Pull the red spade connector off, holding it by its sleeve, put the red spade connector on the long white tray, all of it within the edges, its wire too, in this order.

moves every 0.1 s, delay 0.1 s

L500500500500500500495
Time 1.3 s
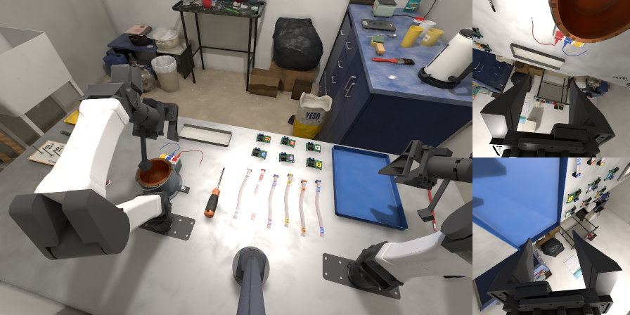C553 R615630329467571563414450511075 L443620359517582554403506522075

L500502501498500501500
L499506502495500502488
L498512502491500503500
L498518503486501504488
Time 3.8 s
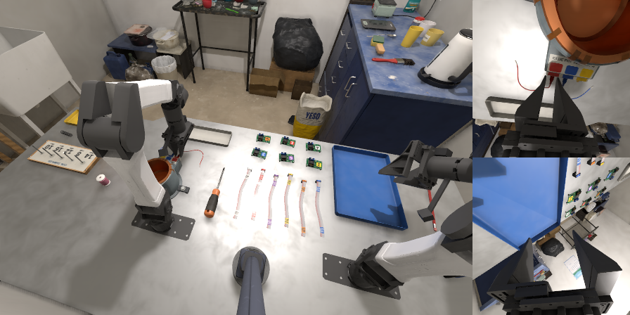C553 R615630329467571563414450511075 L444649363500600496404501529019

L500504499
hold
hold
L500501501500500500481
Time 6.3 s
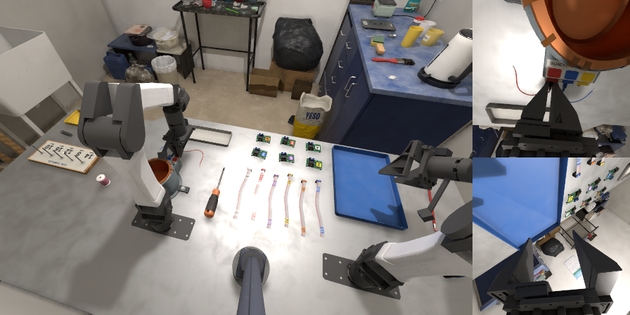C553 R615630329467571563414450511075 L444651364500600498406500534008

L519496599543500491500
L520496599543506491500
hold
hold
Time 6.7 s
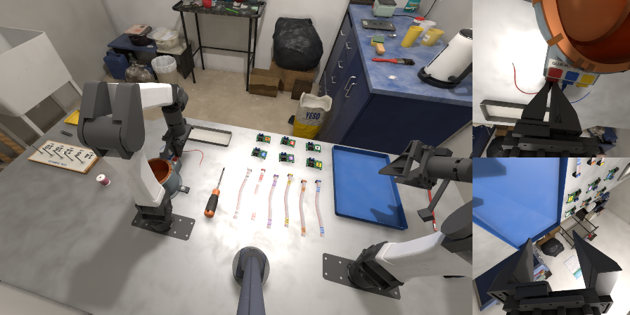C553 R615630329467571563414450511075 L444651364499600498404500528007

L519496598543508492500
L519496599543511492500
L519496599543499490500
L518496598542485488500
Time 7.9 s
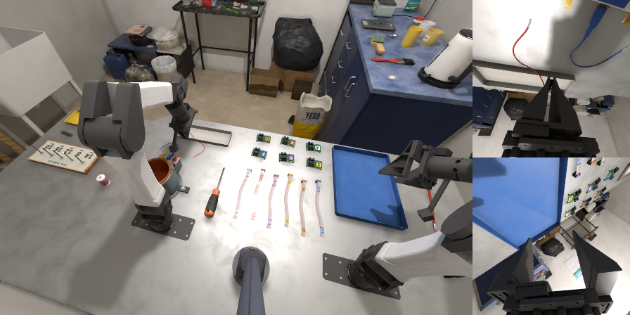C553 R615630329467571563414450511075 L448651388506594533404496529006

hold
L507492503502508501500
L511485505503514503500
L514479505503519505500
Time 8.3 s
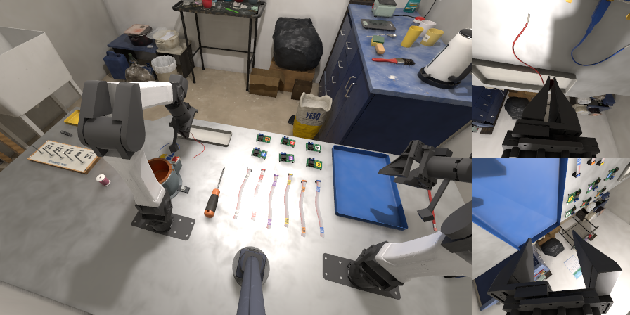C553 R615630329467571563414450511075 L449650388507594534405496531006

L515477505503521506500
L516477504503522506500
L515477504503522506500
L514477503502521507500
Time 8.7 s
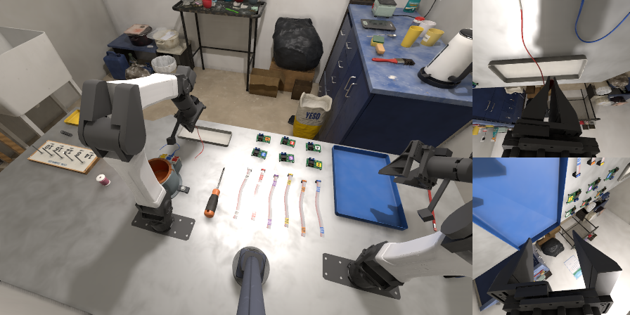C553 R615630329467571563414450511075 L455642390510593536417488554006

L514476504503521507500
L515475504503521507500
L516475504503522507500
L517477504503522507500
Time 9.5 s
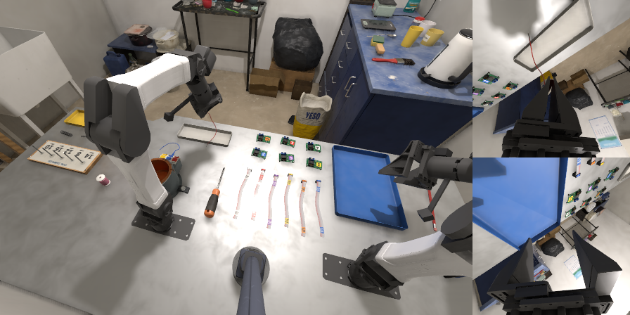C553 R615630329467571563414450511075 L469625394515592536463471589006

L525485507503522507500
L526484507502522507500
L528484508503521507500
L527484508503521507500
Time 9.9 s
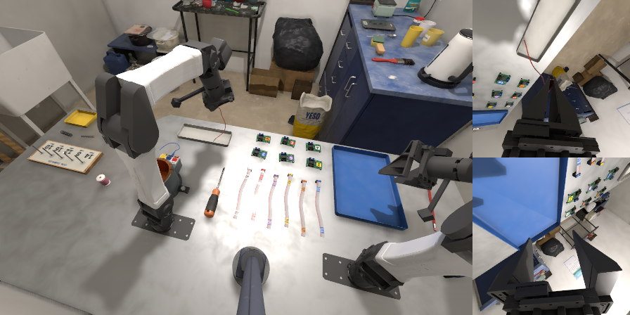C553 R615630329467571563414450511075 L478620397517592535489466593006

L525484507503521507500
L520486506502518506500
L515490505501513505500
L509495503501507503500
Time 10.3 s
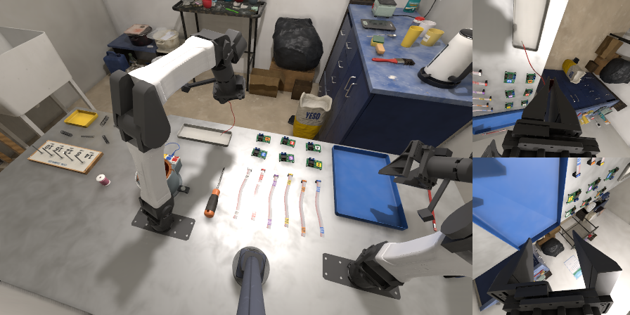C553 R615630329467571563414450511075 L487614399518592534516463592006

hold
L500500500500501501500
hold
L500500500
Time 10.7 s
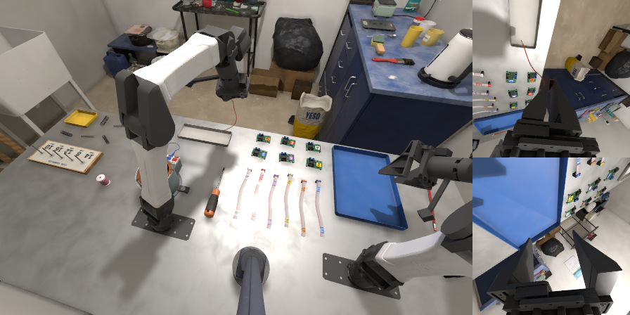C553 R615630329467571563414450511075 L490612400518592534522463590006

hold
hold
hold
hold
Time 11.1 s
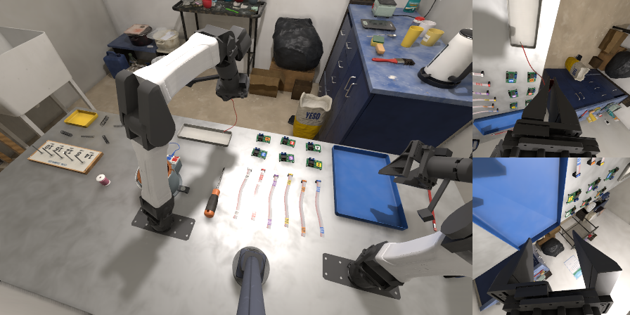C553 R615630329467571563414450511075 L490612400518592534522463590006

hold
hold
L500510499
L501520498499500501500
L500528497499500501500
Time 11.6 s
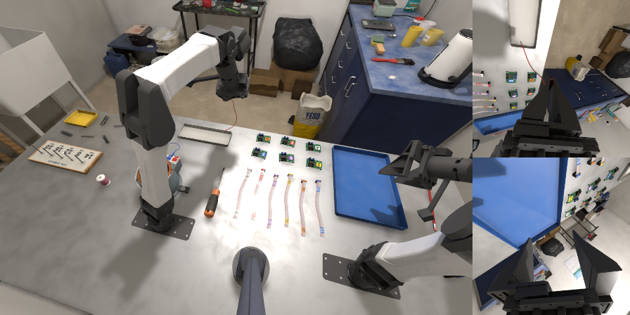C553 R615630329467571563414450511075 L490613400518592534522463590006

L496529497499500501500
L484524497500501502500
L472517496501503504500
L460510495501504505500
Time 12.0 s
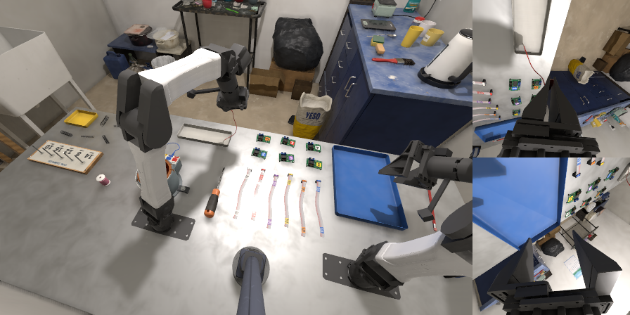C553 R615630329467571563414450511075 L486625398516593532524465591006

L454508494501504506500
L453511494501504506500
L455517494501504506500
L457521494501504506500
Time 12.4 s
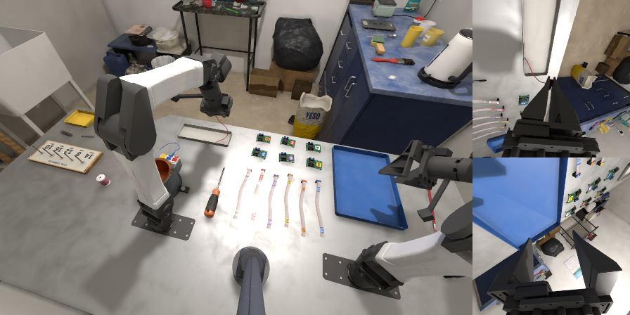C553 R615630329467571563414450511075 L472628396512594532530466589006

L459524494500505506500
L463528496500505506500
L466532500500505505500
L472536507501504505500
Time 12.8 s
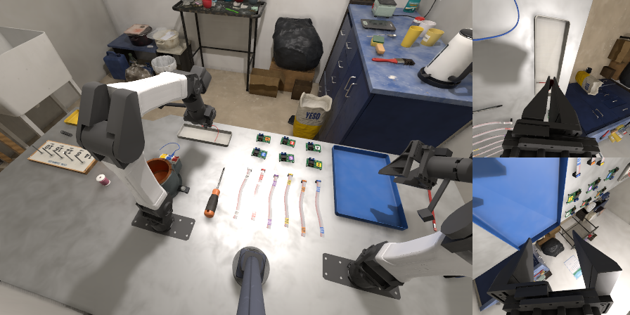C553 R615630329467571563414450511075 L457637394506595531537469587006

L477537513501504504500
L479534516500504504500
L479527516500503503500
L481520515
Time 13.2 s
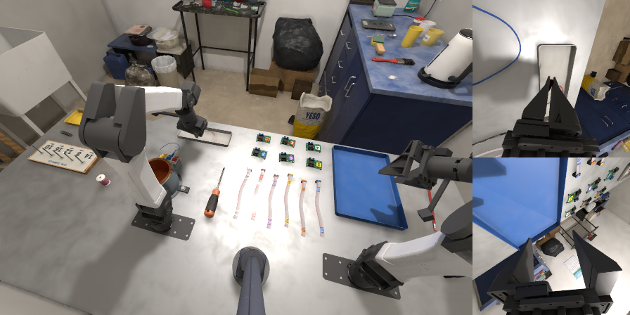C553 R615630329467571563414450511075 L447650398502595532543470585006

L485514512501501501500
L491509508
L496504504
L499502501500500500500
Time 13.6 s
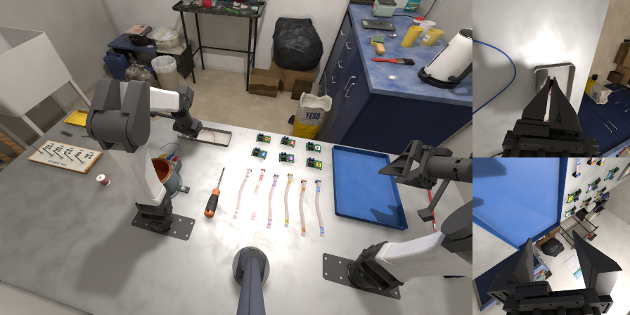C553 R615630329467571563414450511075 L441656403501595533545471584006

hold
hold
L500504500
L501507500
L501507500
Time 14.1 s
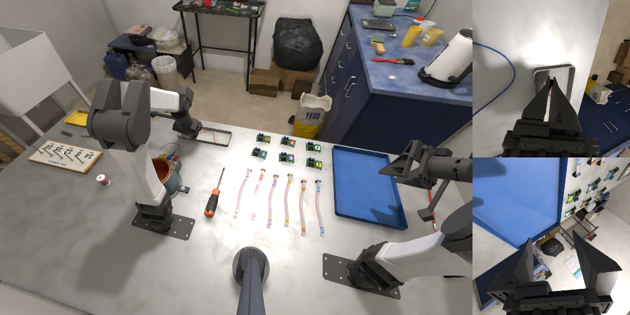C553 R615630329467571563414450511075 L441656403501595532545471584006

L500506500500500500510
L500504500500500500509
hold
hold
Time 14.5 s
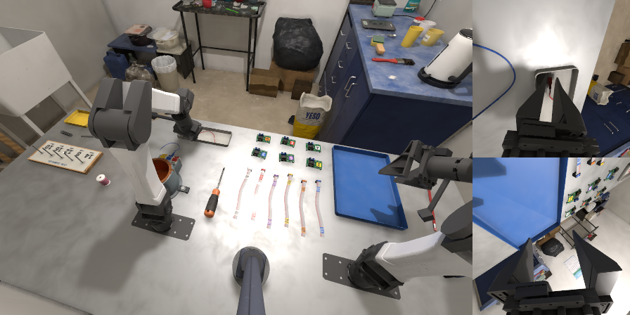C553 R615630329467571563414450511075 L441658403501595532545471584016

L500499500
L500491499
L500479496500500500519
L499466493
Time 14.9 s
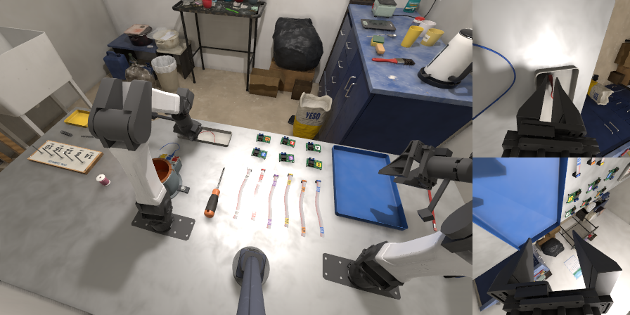C553 R615630329467571563414450511075 L441657402501595532545471584015

L498457490500500500537
L499450488
L500447486500500500519
L500455487
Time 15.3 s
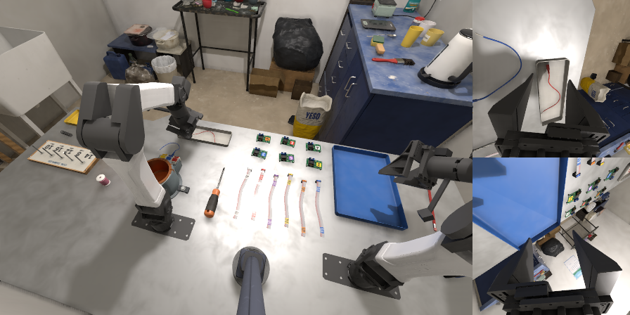C553 R615630329467571563414450511075 L441643399501595533545471584063

L500468490
L500483494
hold
L500497499
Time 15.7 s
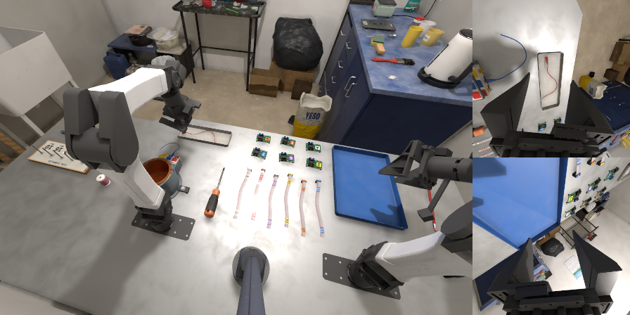C553 R615630329467571563414450511075 L441630396501595533545471584075

hold
hold
hold
hold
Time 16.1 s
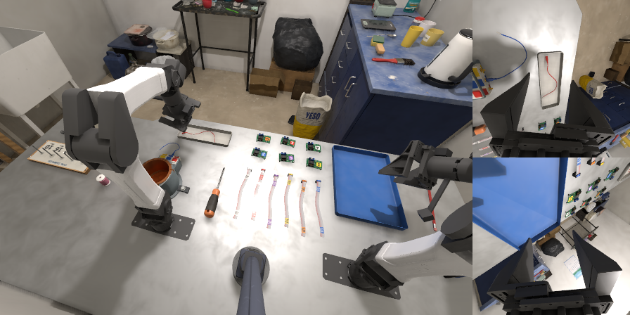C553 R615630329467571563414450511075 L441630396501595532545471584075

hold
hold
hold
hold
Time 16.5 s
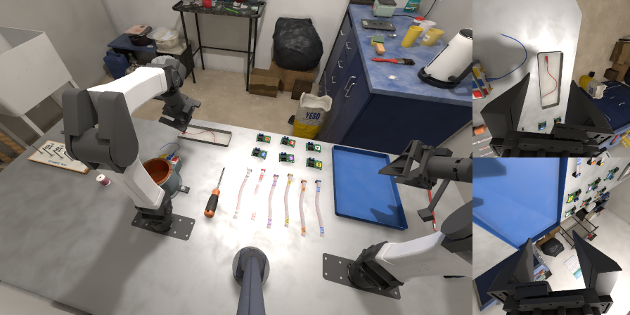C553 R615630329467571563414450511075 L441630396501595532545471584075

hold
hold
hold
hold
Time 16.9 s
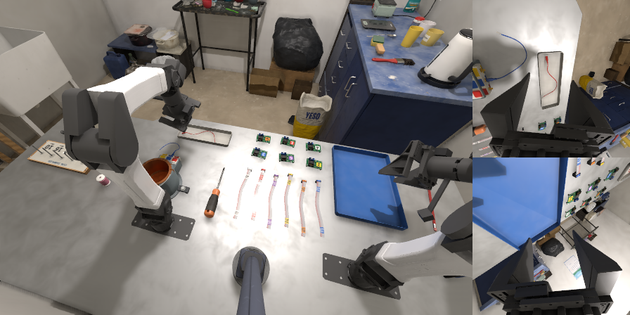C553 R615630329467571563414450511075 L441630396501595532545471584075

done
